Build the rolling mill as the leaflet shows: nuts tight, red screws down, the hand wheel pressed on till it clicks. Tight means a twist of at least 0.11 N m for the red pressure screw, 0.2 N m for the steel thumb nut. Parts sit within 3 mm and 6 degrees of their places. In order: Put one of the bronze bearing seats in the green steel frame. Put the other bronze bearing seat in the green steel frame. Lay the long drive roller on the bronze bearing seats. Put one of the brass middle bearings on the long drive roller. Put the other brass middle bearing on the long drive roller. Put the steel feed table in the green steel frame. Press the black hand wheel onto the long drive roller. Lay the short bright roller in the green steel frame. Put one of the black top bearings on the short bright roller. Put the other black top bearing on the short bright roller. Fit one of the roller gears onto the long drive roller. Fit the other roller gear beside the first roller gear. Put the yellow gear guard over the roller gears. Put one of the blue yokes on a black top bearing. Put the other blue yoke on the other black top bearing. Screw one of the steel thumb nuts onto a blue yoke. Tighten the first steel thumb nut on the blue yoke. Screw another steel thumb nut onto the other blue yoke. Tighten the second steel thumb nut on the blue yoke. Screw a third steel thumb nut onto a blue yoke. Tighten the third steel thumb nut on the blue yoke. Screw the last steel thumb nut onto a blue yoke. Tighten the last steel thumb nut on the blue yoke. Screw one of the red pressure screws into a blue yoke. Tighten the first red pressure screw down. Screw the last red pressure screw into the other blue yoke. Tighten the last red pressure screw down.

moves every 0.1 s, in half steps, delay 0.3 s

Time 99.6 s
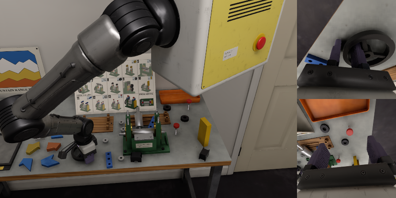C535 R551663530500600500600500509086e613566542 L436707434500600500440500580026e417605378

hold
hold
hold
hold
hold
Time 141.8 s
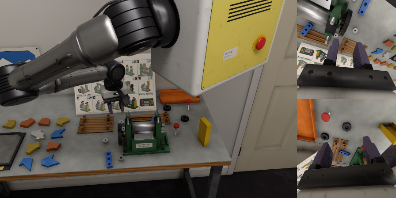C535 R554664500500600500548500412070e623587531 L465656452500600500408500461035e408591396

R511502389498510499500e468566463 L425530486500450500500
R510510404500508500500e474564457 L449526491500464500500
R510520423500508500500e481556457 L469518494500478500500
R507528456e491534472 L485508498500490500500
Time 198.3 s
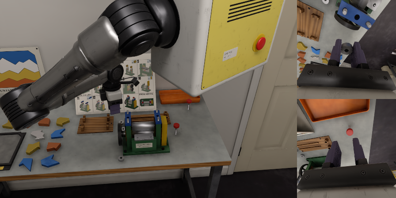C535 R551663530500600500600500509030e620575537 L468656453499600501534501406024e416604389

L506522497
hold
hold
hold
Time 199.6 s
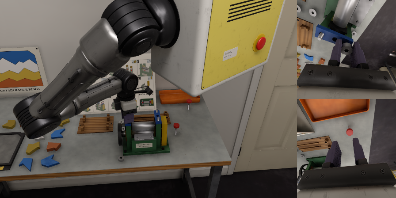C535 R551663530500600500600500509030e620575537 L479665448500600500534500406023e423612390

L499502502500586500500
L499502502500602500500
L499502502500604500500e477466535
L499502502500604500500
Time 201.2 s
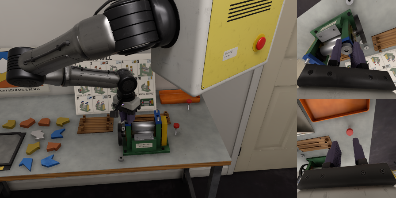C535 R551663530500600500600500509030e620575537 L479665448500600499415500553023e411588415

L500502500500602500500e502490513
L500502500500602500500e501498503
L500502500500602500500e499504497
L500502500500602500500e499504497
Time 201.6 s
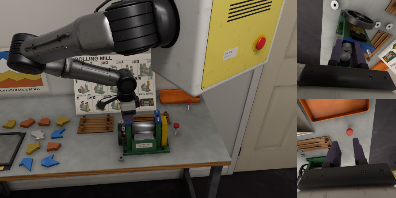C535 R551663530500600500600500509030e620575537 L479666448500600499488500599023e412581423

L500502500500604500500e500506496
L500502500500602500500e500500500
L500502500500602500500e501496505
L500502500500602500500e501498503
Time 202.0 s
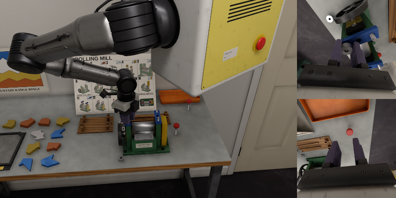C535 R551663530500600500600500509030e620575537 L479666448500600500562501579023e412581424

L500502500500604500500e499504497
L500502500500604500500e499502497
L500502500500602500500e500504496
L500502500500602500500e502494508
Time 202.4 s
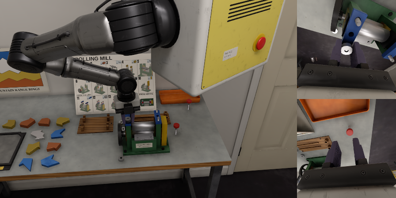C535 R551663530500600500600500509030e620575537 L479666448500600500599500512023e412580424

L500502500500602500500
L500502500498604499500e511460548
L500502500500596500500
L500502500500558500500
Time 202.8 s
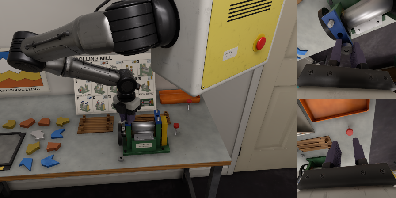C535 R551663530500600500600500509030e620575537 L479666448500600500585500447023e412580425

L500502500499520502500
hold
hold
L500502500500498500514
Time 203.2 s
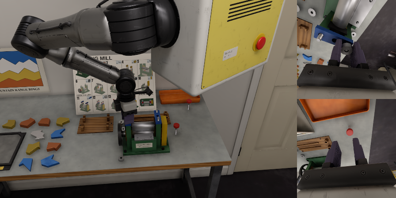C535 R551663530500600500600500509030e620575537 L479666448500600500535500406023e414572434

L500502500500498500509
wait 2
L500500500
hold
L500500500500492500500
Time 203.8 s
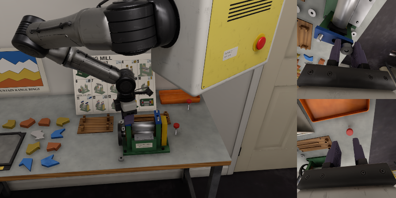C535 R551663530500600500600500509030e620575537 L479666448500600500534500406031e414572434

L500500500500454500500
L500500500500412500500
L500500500500394500500
L500500500500392500500
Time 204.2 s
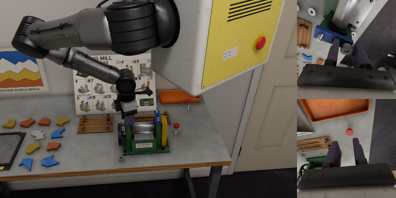C535 R551663530500600500600500509030e620575537 L479666448500600500540500409032e414572434

L500500500502392501500
L500500500502392501500
L500500500500392500500
L500502500500390500500
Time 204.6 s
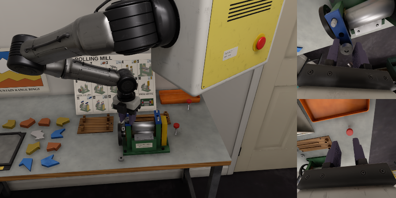C535 R551663530500600500600500509030e620575537 L479666448500600499594500465032e412581423

L500502500500392500500
L500500500502392501500
L500500500502392501500
L500500500500392500500
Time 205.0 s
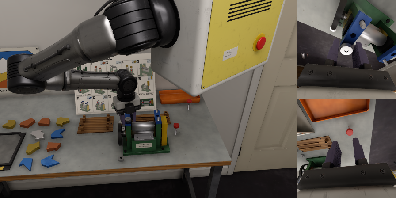C535 R551663530500600500600500509030e620575537 L479666448500600499589500546032e412591412

L500500500500392500500
L500502500500392500500
L500502500500392500500
L500500500500392500500
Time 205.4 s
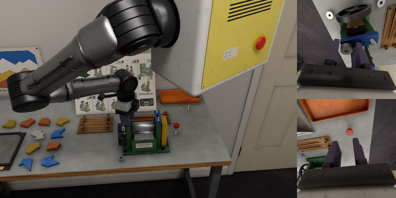C535 R551663530500600500600500509030e620575537 L479666448500600500526500597032e415600402

L500500500500392500500
L500500500499392502500
L502500501499392502500
L502500501502392501500
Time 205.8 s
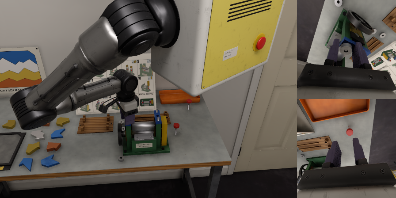C535 R551663530500600500600500509030e620575537 L479666448500600500456500590032e419608394

L500502500502392501500e531532470
L500502500500392500500
L500500500500392500500
L501500498500392500500
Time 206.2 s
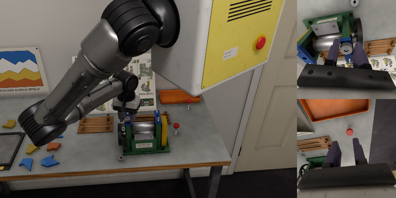C535 R551663530500600500600500509030e620575537 L479666448500600500401500517032e426616386

L500500500500392500500
L500500500502392501500e552532475
L500500500501392503500
L500500500499392502500
